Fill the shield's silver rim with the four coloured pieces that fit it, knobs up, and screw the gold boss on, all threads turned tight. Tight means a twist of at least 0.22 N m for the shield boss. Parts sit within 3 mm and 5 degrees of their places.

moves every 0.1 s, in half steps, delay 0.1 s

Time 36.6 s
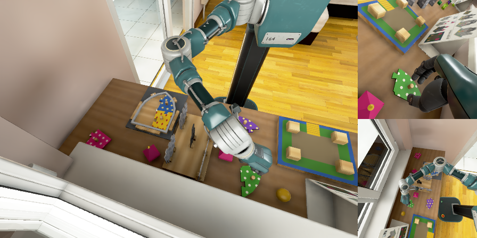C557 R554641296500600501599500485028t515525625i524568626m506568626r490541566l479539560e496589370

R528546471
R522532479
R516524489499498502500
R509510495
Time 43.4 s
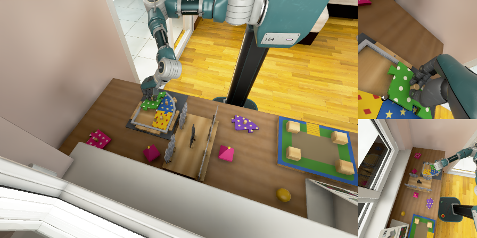C557 R460654381499600502406499535005t515535625i523555626m506556626r489543556l478542551e472585451

R502508501
R502510501
R501510503
R503508503
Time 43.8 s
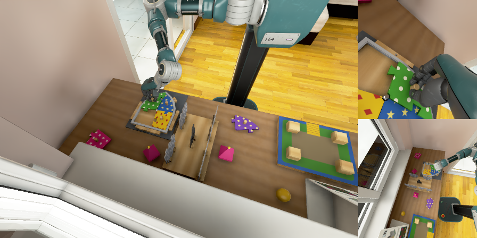C557 R460656381499600502406499535006t515535625i523555626m506556626r489543556l478542551e472585450

R504504502
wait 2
Rt499509498m500495498
R502498501t500504499i500498499m500498499
R502496501t500499500i500501500m500501500
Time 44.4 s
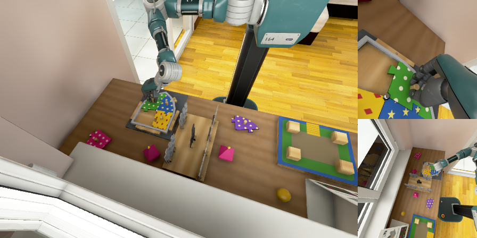C557 R460657381499600502406499535006t515535625i523555626m506556626r489543556l478542551e472584450

R502494501
R502482501t500498500i500502500m500502500
R499468497t500498500i500502500m500502500
R482460486500494500500t500496500i500504500m500504500
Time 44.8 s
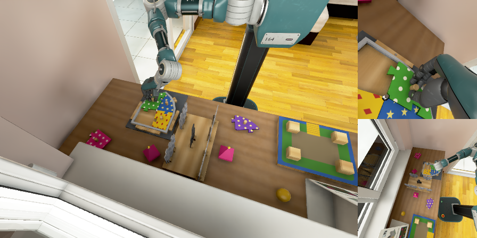C557 R460654381499600502406499535010t515533625i524557626m506558626r489543556l478542551e472584450

R463462470500484500500t500492499i500510500m500509499r500499502l501498504
R443472450500474500500i500510499m500509499r500498506l500499503
R429482438499468502500r500499504l501498506
R422490434499462502500t500498500i500503500r500499503
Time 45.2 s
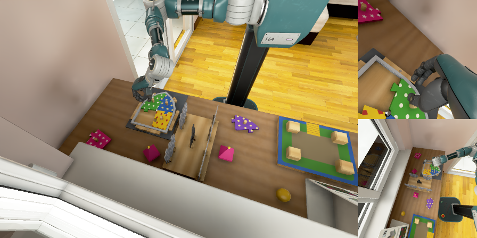C557 R451648373500600502402499522026t515526624i524567625m506567625r490541560l478540554e472584449

R422492434497458501500r500500502l500500503
R422494434497456501500l500500502
R421496432497456501500t500501500r500500502
R420500434497458501500r500500502
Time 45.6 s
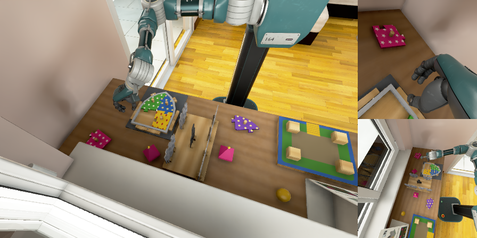C557 R436647361500600502400500496029t515525624i524568626m506568625r490541562l478540557e471583444

R422506434497462501500r500500502l501500501
R422512434497470501500r500500502l501500501
R424514435499478502500
R430516440499484502500
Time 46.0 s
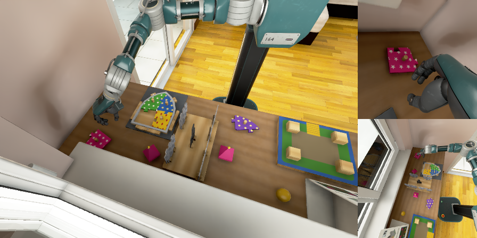C557 R417649345501600501405501468028t515525624i524568626m506568625r490541565l479539559e470582432

R438514448498490504500e509498407
R449512457e513500412
R459506464497498501500
R471506476499498502500r500499501
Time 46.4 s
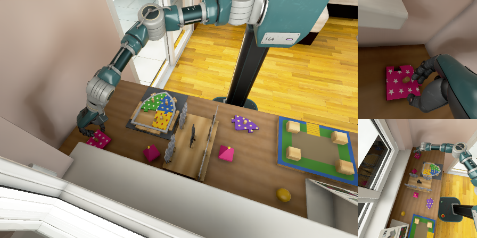C557 R404652334500600501408501462028t515525624i524568626m506568625r490541565l479539559e471582414

R481504485
R492502494
hold
hold
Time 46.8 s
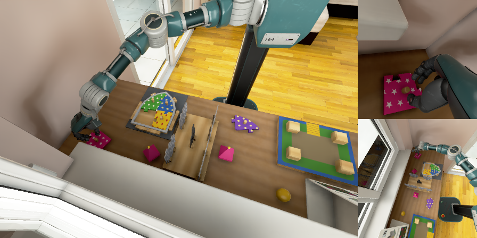C557 R400653331500600501408500461028t515525624i524568626m506568625r490540566l479539559e474584404

hold
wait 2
R507496503
hold
hold
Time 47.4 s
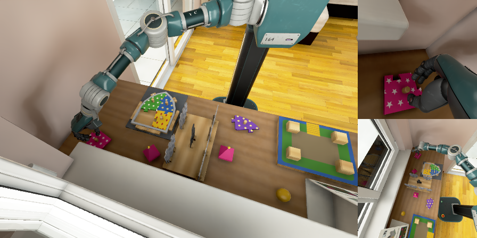C557 R401653331500600500408500461028t515525624i524568626m506568625r490540566l479539559e474584405

hold
R506506501
R509516500498500499500t500503500i500497500m500497500
R507524499t500505500i500494500m500495500
R507526499m500495500
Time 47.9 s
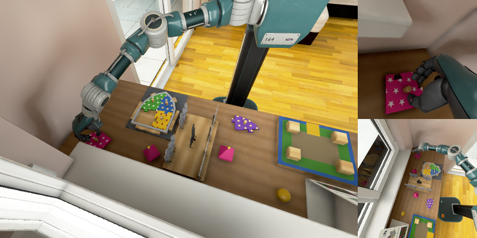C557 R401655331500600500408500461027t515526624i524568626m506568625r490540566l479539559e474585404

R506524501t500504500i500494500m500495500
R505518502t500504500i500494500m500495500
Rt500504500i500494500m500495500
R504500502t500504500i500494500m500495500
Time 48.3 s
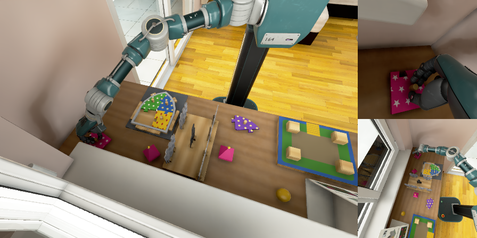C557 R401661330500600500408500461015t515531624i524560626m506561625r490540566l479539559e475587403

Rt500504500i500494500m500495500
Rt500499500i500494500m500495500
Rt500503499i499498499m500499499
Rt501507498i499497498m500498498r500501498l500500499
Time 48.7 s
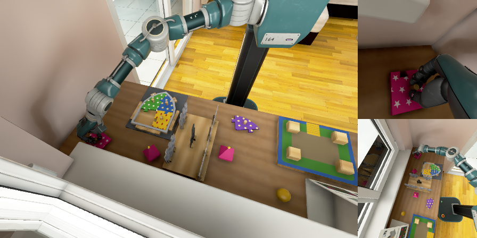C557 R401661330500600500408500461007t515533625i524555626m506557626r490540566l479539559e475588402

Rt501513496i499497497m500497497r500500497l500500497
Rt501513496i499495498m500495498l501500497
Rr500500497
Rm500494498r500500497l501501498
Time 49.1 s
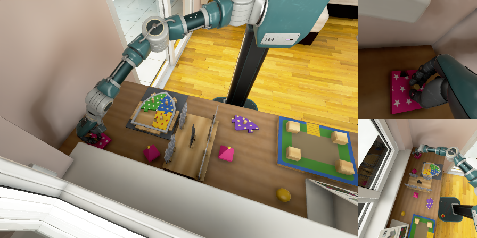C557 R401661330500600500408500461005t515536624i524555625m506557625r490540563l479539557e475588402

R505494504i498494498l500500498
R506480505500498500500r500500497l500500498
R512464508500494500500l500500498
R529450518500486500500r500501497l500501498
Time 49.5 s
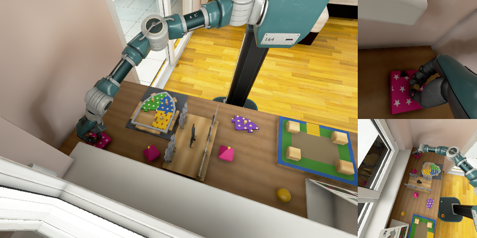C557 R402659330500600500408500460005t515535624i524554626m506557625r490540560l479540554e474587403

R552446530500474500500
R573446542500460500500
R584452547501446498500r500501498l500501498
R580462542501434498500
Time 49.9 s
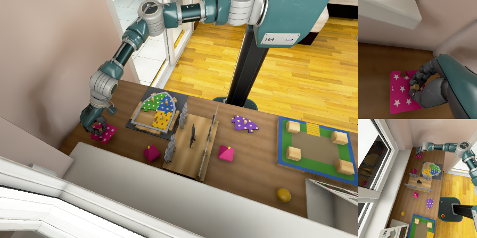C557 R413648336499600500419500441005t515535624i523554626m506557625r490541558l478541553e470582421

R569476537501426498500
R557488530500422500500
R546494525500420500500i499495498m499494497r500502499
R539498522501420498500
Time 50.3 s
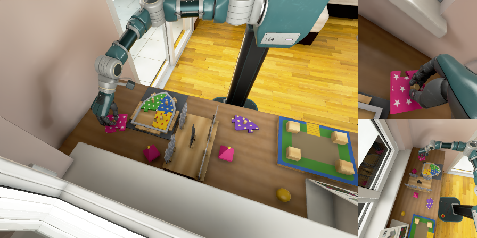C557 R426644343499600500460500408005t515535624i523554626m506557625r490541556l478542551e470582439

R533498519501420498500
R530498516500420500500
R530498516500420500500
R528498515501422498500
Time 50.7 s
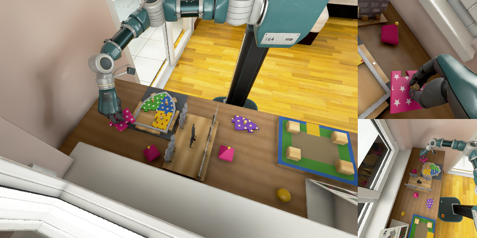C557 R432644347499600501517501401005t515535624i524554625m506557625r490543556l478542551e470582439

R528498515501422498500
R528500515501420498500e499494434
R528500515500420500500
R527500514500422500500
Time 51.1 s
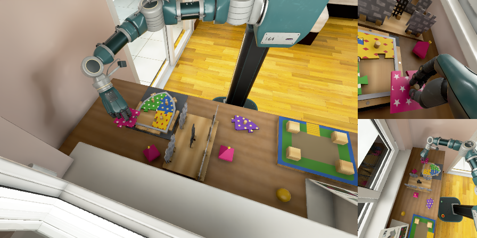C557 R438644350500600500568500426005t515535624i524554625m506557625r490543556l478542551e470582429

R528502515503422499500
R530500516503420499500
R530500516502420501500
R530502516502422501500
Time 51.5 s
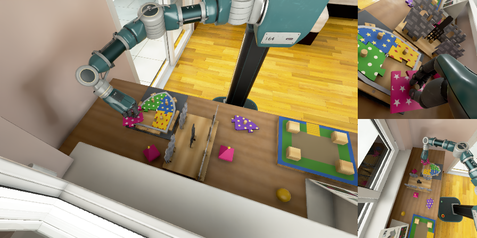C557 R443644353500600500597500475005t515535624i524554625m506557625r490543556l478542551e471582417

R532502517502422501500
R533504519503422499500
R535510520503422499500
R533520519502422501500
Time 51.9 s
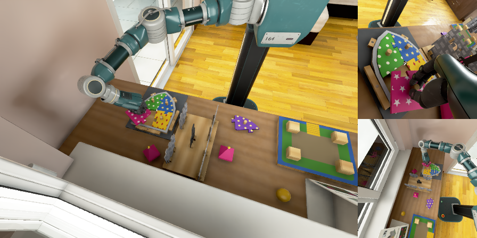C557 R449645356500600499595500531005t515535624i524554625m506557625r490543556l478542551e472582410

R530528516502430501500
R521528512502456501500
R512524508500482500500
R506514505500496500500e500486489
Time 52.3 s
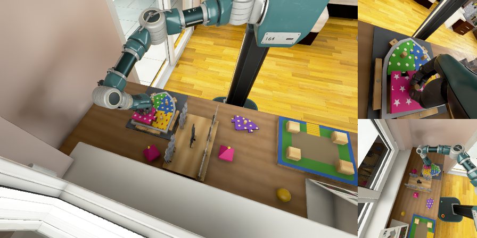C557 R454651359500600500575500566005t515535624i524554625m506557625r490543556l478542551e473583409

hold
hold
hold
Re501496494
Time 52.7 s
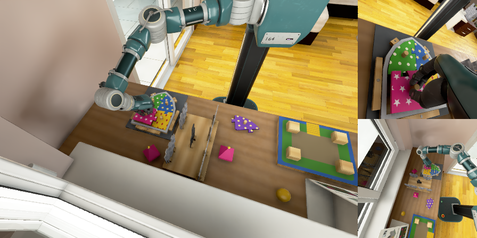C557 R454652359500600500574500567005t515535624i524554625m506557625r490543556l478542551e473581408

Rt500510497
R500500500501498498500
R498504499503494497500
R498508499504492495500
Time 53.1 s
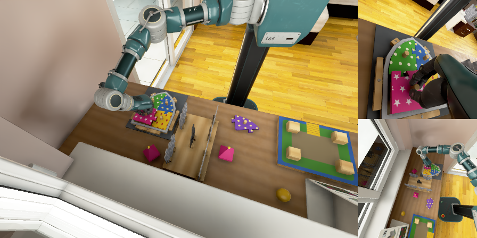C557 R454653359501600501574499567005t515535624i524554625m506557625r490543556l478542551e473581407

R500506500
R501504503
R504506502
R504508502
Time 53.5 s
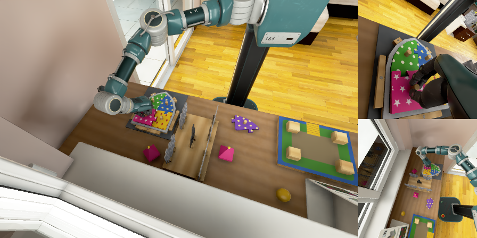C557 R454654359503600502572496569005t515535624i524554625m506557625r490543556l478542551e474582404

R504510502
R503510503
hold
R501502503
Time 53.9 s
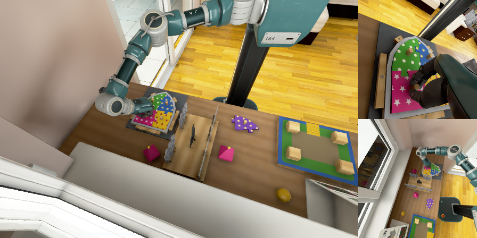C557 R454657359503600502572496569005t515536624i524554625m505557625r490543556l478542551e474583404

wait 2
Rt500506498i499497499m500496498
R502498501t500501500i500499500m500499500
R502496501t500499500i500501500m500501500
R504494502t500498500i500502500m500502500
R504480502500504500500t500498500i500502500m500502500
R506462501500510500500t500501500i500499500m500499500
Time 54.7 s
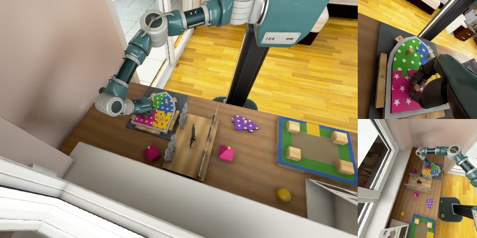C557 R454656359503600502572496569008t515534624i524556626m505558625r490543556l478542551e474583404

R522446490500530500500t500497500i500504500m500503500
R540436479499552502500t500491500i500512500m500509500r500498504l500499504
R560432468499564502500t500485500i500516500m500515500l500499503
R573432458498564499500t500482500i500519500m501518500r500498507l501498506
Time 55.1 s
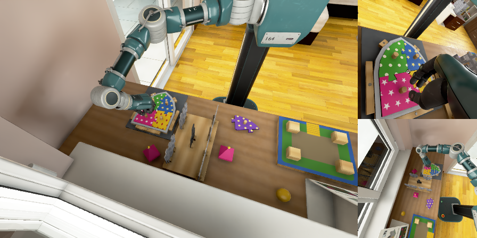C557 R458646356503600502585497553015t515531624i524560626m505562625r490543556l478541551e473580408

R581432451498556499500t500484500i500517500m501517500l500500503e496482524
R584434450498546499500t500490500l500500503e497480512
R586440449498540499500r500500502l500500502
R587450447498538499500r500500502
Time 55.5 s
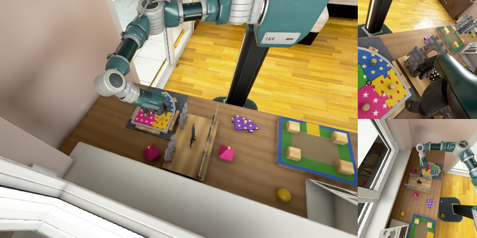C557 R473633346502600501599498516055t515512624i524581626m506582626r490541563l478540557e471577415

R592458442498538499500r500500502
R596468442500540500500r500500502l501500501
R599478441500540500500
R599486441498540499500e506486476
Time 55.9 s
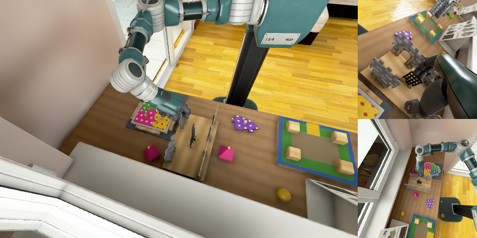C557 R492624335502600500599498488058t515510624i524583626m506584625r490541565l478540558e472575414

R599494439498540499500l500499501e509482471
R599498439498540499500
R599506439497538501500
R597512440497538501500
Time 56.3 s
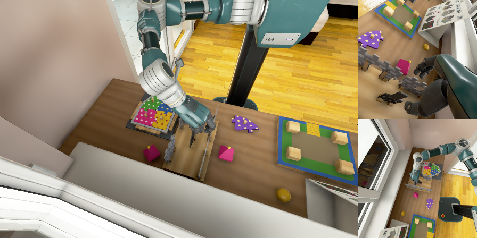C557 R512622322502600500591499460058t515510624i524583626m506584625r490540566l479539559e473572408

R597520440498538499500e523482444
R596526442498538499500e530474439
R596534442497538501500
R593542443499540502500
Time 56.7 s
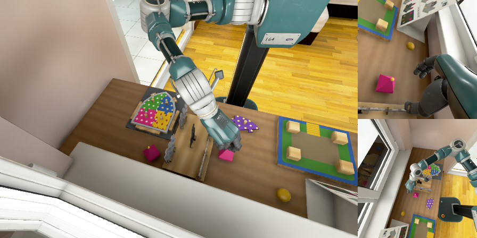C557 R531626309501600500577499436058t515510624i524583626m506584625r490540566l479539560e478567397

R592544447499544502500
R589544448499546502500
R589544448497544501500e573482416
R590546446498542499500e578504414
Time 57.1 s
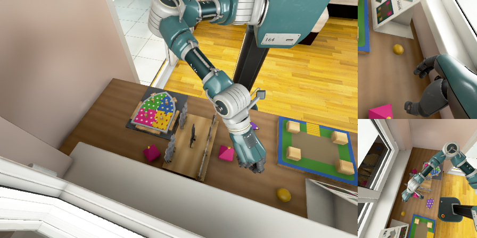C557 R548633299500600501557500418058t515510624i524583626m506584625r490540566l479539560e489561380

R590550446500536500500e586514416
R591550444499530502500
R585546448498524504500
R579542452497520501500
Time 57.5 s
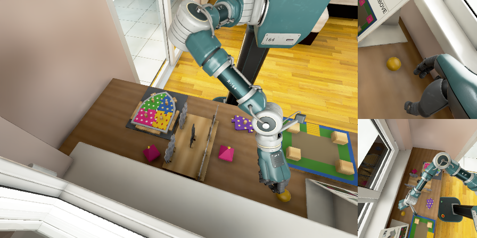C557 R568644286501600501529501404058t515510624i524583626m506584625r490540566l479539560e507562363

R566536460497516501500e575530455
R554530467499512502500
R541520477499508502500
R528514486
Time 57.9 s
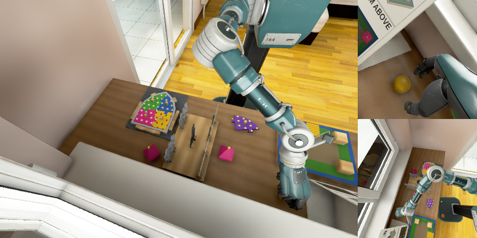C557 R582652277500600501517501401058t515510624i524583626m506584625r490540566l479539560e522568353

R516506494497502501500
hold
hold
R501500503500500500500
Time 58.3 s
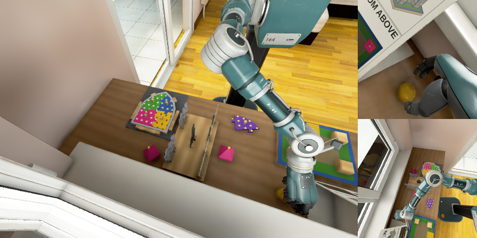C557 R586654274500600500514500401058t515510624i524583626m506584625r490540566l479539560e527570351

R501502503
R499510502
R497522503
R496532505
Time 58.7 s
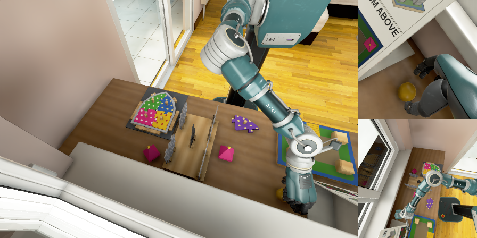C557 R585655274500600500514500401058t515510624i524583626m506584625r490540566l479539560e527571351

R496538505t500502500i500498500m500498500
R498534504t500505500i500495500m500495500e506520496
R501528503500500500500m500495500e508514497
R504514502t500505500i500495500m500495500
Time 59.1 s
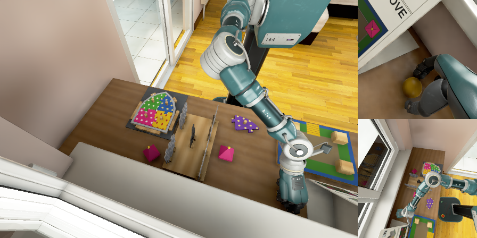C557 R584662275500600500515500401053t515513624i524580626m506581626r490540566l479539560e527575351

Rt500504500i500495500m500495500
Rt500504500i500494500m500495500
Rt500504500i500494500m500495500
Rt500504500i500494500m500495500
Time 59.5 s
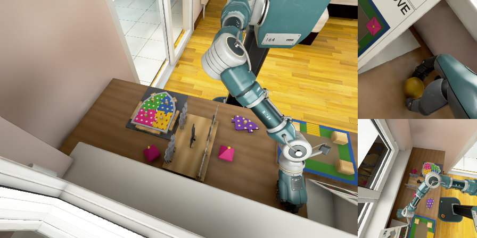C557 R585664275500600500514500401043t515517624i524574626m506575625r490540566l479539560e527576350

Rt500504500i500494500m500495500
Rt500499500i500498500m500498500
Rt501507499i499496499m500498499r500500499l500500499
R501500503t501514498i499494498m500495498r500500497l501500498
R500486504t502520496i499491497m500493497l501500497
R498468505500498500500i499491498r500500497
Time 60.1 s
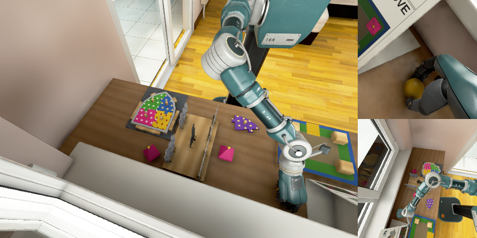C557 R585663275500600500514500401038t515518624i524570625m506571625r490540564l479539558e527576350

R483448514500494500500t501519496i499490498m500492498r500500497l501500497
R466436527500492500500
R449430541500488500500r500500497l500500498e435448537
R440428552500484500500r500500497l500500498e422446551
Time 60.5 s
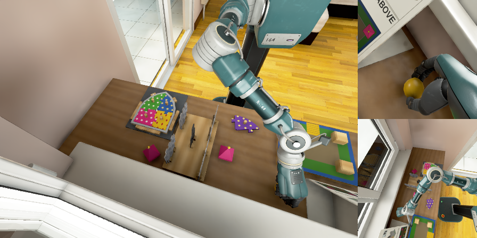C557 R579653279500600500519500402037t515519624i524570625m507572625r491540561l480539555e521570354

R433428556500480500500e418452560
R432430555500478500500r499501497l500501498e420462567
R431432557500470500500e418472575
R428436558502462501500
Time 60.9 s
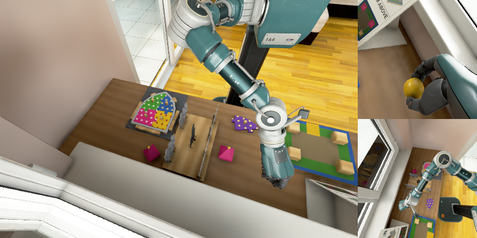C557 R567640288500600499531499405037t515519624i524570625m507572625r491540558l479539553e504559366

R425442560502454501500r500501499l500501499
R421450563502448501500
R419456564500450500500
R419460564500458500500t502518497r500501499l500501499
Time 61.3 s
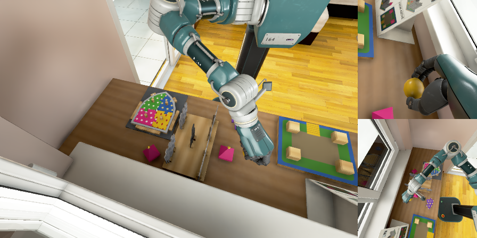C557 R549626303500600500563500422037t515519624i524570625m507571625r490542557l478541552e487560384

R418466566502464501500e451530579
R415472567502468501500e461522577
R412482568502468501500
R412490570502470501500
